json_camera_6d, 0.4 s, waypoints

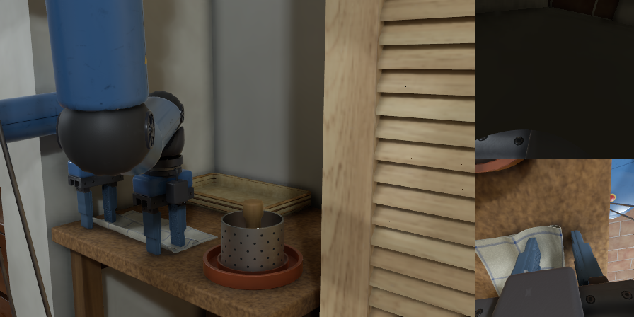R -124 145 923, 1 98 19, -68 15 -72, 42. L -277 119 1064, 1 98 19, 68 -14 72, 42. Base. Camera 330, -1 -98 -19
{"right": {"position": [-0.124, 0.145, 0.923], "rotation": [0.735, 0.117, -0.668, -0.678, 0.146, -0.720], "gripper": 0.042}, "left": {"position": [-0.277, 0.119, 1.064], "rotation": [-0.731, -0.122, 0.672, 0.683, -0.141, 0.717], "gripper": 0.042}, "base": [0.000, 0.000, 0.000]}

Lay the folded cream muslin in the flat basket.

{"right": {"position": [-0.124, 0.143, 0.923], "rotation": [0.735, 0.117, -0.668, -0.678, 0.146, -0.720], "gripper": 0.000}, "left": {"position": [-0.277, 0.117, 1.063], "rotation": [-0.731, -0.121, 0.672, 0.683, -0.143, 0.716], "gripper": 0.000}, "base": [0.000, 0.000, 0.000]}
